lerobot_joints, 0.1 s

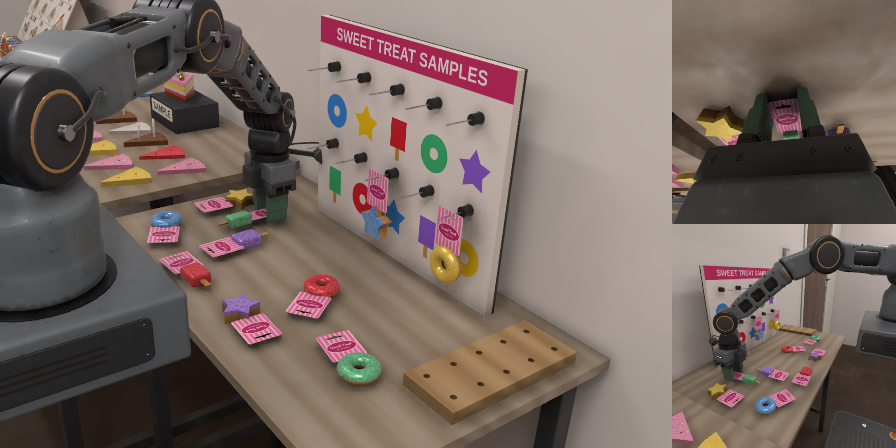R joints -37 78 51 0 52 36, 540 357 16, 0 0 -100, 2 -100 0, 33. Torso joints 541. Camera -63 -700 571, 52 73 -43, 82 -57 3
{"j1.pos": -36.7, "j2.pos": 78.0, "j3.pos": 50.5, "j4.pos": 0.0, "j5.pos": 51.8, "j6.pos": 35.7, "grip.pos": 35, "t1.pos": 541.5}

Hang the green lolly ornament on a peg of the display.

{"j1.pos": -36.7, "j2.pos": 73.5, "j3.pos": 57.1, "j4.pos": 0.4, "j5.pos": 49.0, "j6.pos": 35.4, "grip.pos": 31, "t1.pos": 541.5}
